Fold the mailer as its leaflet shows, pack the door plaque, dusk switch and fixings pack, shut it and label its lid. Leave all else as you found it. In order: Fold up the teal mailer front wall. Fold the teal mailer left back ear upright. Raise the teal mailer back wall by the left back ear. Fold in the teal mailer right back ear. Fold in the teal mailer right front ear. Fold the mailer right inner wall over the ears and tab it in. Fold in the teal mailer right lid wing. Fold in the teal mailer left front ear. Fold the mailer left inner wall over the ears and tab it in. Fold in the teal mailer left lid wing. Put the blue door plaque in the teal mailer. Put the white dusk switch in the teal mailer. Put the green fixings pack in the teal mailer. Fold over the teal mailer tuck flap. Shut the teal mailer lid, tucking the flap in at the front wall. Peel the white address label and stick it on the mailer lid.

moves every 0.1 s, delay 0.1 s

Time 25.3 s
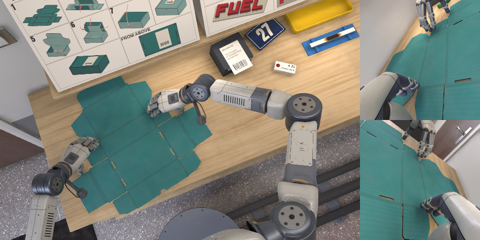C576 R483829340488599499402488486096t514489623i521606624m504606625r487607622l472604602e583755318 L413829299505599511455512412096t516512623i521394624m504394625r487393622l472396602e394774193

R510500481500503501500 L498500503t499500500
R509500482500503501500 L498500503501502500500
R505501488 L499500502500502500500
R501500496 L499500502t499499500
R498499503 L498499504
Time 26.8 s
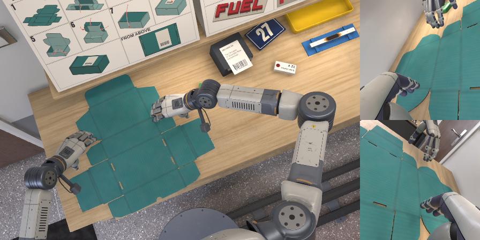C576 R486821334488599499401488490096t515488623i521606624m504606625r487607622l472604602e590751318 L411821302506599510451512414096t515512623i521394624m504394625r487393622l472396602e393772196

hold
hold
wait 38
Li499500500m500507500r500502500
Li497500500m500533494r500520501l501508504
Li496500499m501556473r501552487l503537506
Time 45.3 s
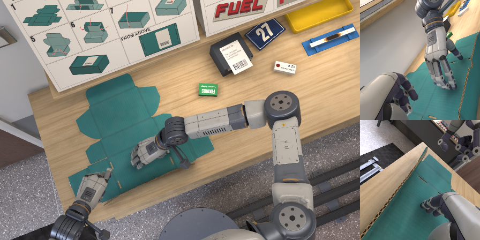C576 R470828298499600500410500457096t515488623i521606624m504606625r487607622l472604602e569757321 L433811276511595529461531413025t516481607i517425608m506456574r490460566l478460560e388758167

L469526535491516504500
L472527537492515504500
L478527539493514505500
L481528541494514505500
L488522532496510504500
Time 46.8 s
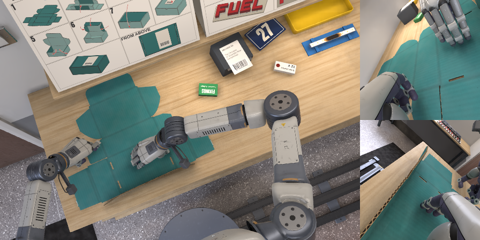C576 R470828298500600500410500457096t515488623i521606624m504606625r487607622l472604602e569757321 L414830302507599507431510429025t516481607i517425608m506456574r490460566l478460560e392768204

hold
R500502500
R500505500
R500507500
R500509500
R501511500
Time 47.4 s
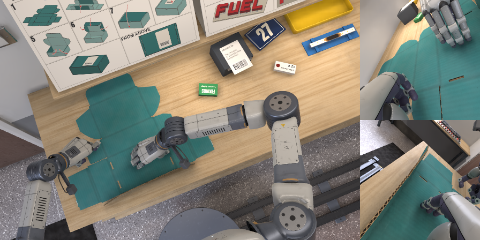C576 R470829298499600500410500457096t515488623i521606624m504606625r487607622l472604602e568757320 L414829302507599507431510429025t516481607i517425608m506456574r490460566l478460560e392768204

R501513500m500502501
R501513501
R502513501500500497500
Rm499503502 L498502501500500500500
Rm499504502
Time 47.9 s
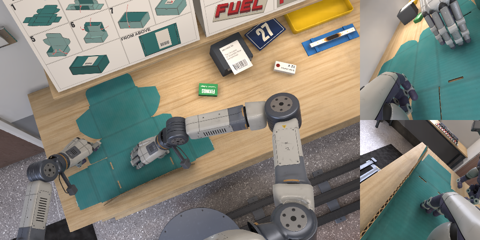C576 R470830298497600500410497457096t515487623i521606624m505604624r487607622l472604602e569758320 L415829301507599507431510429025t516481607i517425608m506456574r490460566l478460560e392768204

R502513500t500502501m498504502
Rm498505502 L499501502
R502516500
Rt500502501m498506501 L499503504500501500500
L498508507500502499500
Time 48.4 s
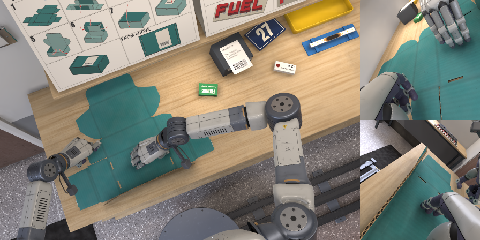C576 R470829298496600500410496457096t515487623i521606624m505604626r487607622l472604602e569758320 L415829301507599507431510429025t516481607i517425608m506456574r490460566l478460560e392768204

Rt500503501m498507501 L498512508500502499500
Rm498507500 L498513506
R502517501m498508500 L498510503
hold
Rt501503501m498508500 L499502502
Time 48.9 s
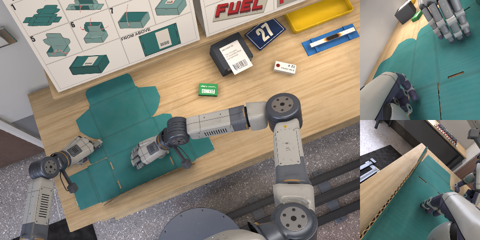C576 R470829298496600500410496457096t515487623i521606624m504605625r487607622l472604602e569758320 L415834303508599507429511430025t516481607i517425608m506456574r490460566l478460560e394770207

Rm497509500 L501502503
L503502504
R501517500 L503502504
Rt501503501m497510500 L504502505
L506502505
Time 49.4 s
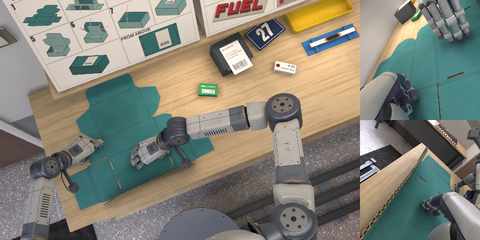C576 R470829298496600500410496457096t515487623i521606624m504604625r487607622l472604602e569758320 L415834303507599508429510430026t516482607i517425608m506456574r490460566l478460560e394770207

Rt501504501m497511499 L506502505t502498499
L505503505t502497498
Rm497512499 L504502504502500497500t503496498
L504499503506500493500t503495498
Rt501507502 L504496503509500489500t503495498
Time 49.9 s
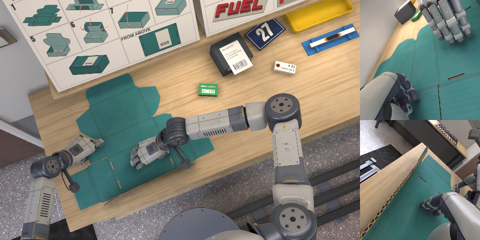C576 R469830298496600500410497457096t515485622i521606624m503610624r487607622l472604602e569758320 L416833304508599508429511430028t515484607i517425608m506456574r490460566l478460560e394771207

Rm499505500 L503495503511500488500t503494497
Rm499504501 L504494503511500488500
Rt500507502m499503501 L504495502511500488500t504493496
Rt500508502m499502501 L504495502511500488500
Rt500509502m499501501 L505496503511500488500e509512494
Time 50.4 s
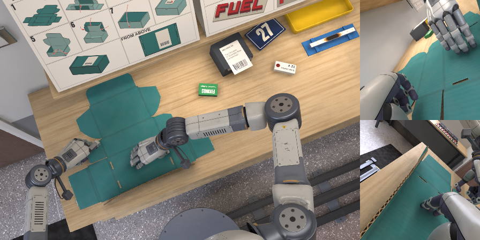C576 R469830298497600500410497457096t516486622i521606624m503610625r487607622l472604602e569758320 L415830304525594525433535435026t516481606i517425608m506456574r490460566l478460560e397776201

Rt500510503m500501501 L506496503511500487500
Rm500500501 L507496503511500487500
Rt500510502m500499501 L507496503511500488500
Rt499509502 L507496502511500488500t504500500
Rt499508502m500498502 L507495503510500489500t504502501
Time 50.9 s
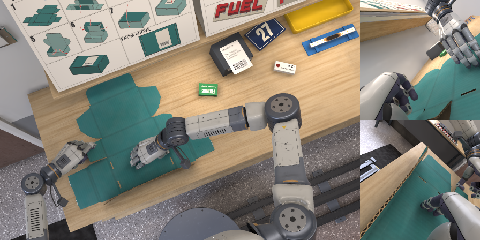C576 R469830298497600500410497457096t516486622i521606624m503610625r487607622l472604602e569758320 L416825304542581542442559444021t517477604i517425608m506456574r490460566l478460560e401781199

Rt499508502m500497502 L509494504508500490500t504503502
Rt499506501m501496502 L513493507504501495500t504504502
Rm501495502 L518496510498503501500t503504503
Rm501494503 L522499513493505507500t503504503
Rm501493503 L523503512489508511500t503505503e489486514
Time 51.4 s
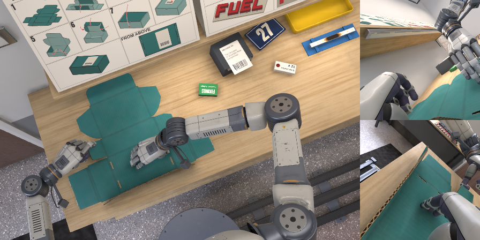C576 R469830298497600500410497457096t515486622i521606624m503610624r487607622l472604602e569758320 L419819306550571549448570451021t518477604i517425608m506456574r490460566l478460560e404784199

R502517500t499506501 L522506511488509512500t502507503e489484517
R502518501m501492503 L520509509489510513500t502510504e491485520
Rm501491503 L518511507490510514500t501512504
R503518500m501490503 L514502508491510514500t499505501
L513502507491509514500t497501500
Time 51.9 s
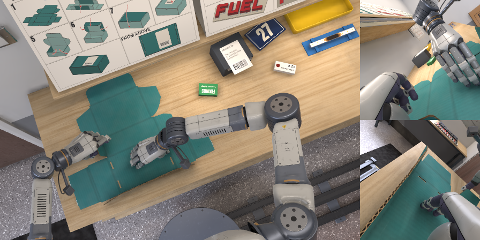C576 R469830298497600500410497457096t516486622i521606624m504610625r487607622l472604602e569758320 L429820309539588527427547450028t521484607i517425608m506456574r490460566l478460560e398776208

R503517500t497506501m500489503 L514503507491509515500t497499500
Rt497507501m500488503 L516506508491507514500t498497499
L518508510493505513500t499497499
Rm500487503 L519512510495502510500t500497499
Rm501486503 L518515511497501506500t500497499
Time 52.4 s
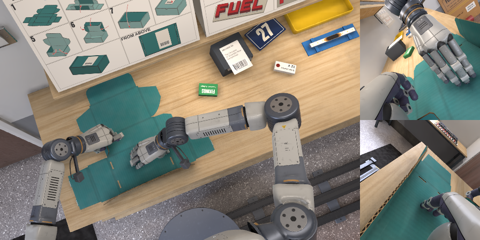C576 R469830298497600500410497457096t516486622i521606624m504610625r487607622l472604602e569758320 L436822311518598509413520456028t518484607i517425608m506456574r490460566l478460560e398770219

R503517500t496508502 L516519509t500497499
Rm501485503 L513522509
Rt496508502m501485503 L509519506t501498499
Rm501485503 L504511504
Rt496508501m501485503 L497500501
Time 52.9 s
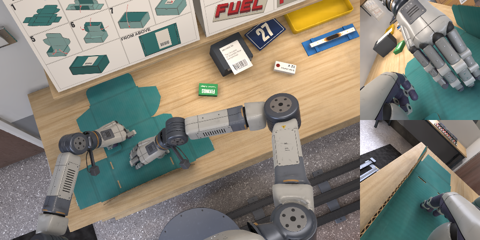C576 R469830298496600500410497457096t516484621i521606624m504609624r487607622l472604602e569758320 L444830314513599507411514456025t518481606i517425608m506456574r490460566l478460560e404772225

R504518501m501484503 L492490499
Rt496508501 L487484497e487489494
Rm500483504 L484483495e486488493
Rt495509502m500482504 L481487494499500500500
L479490493t499501501
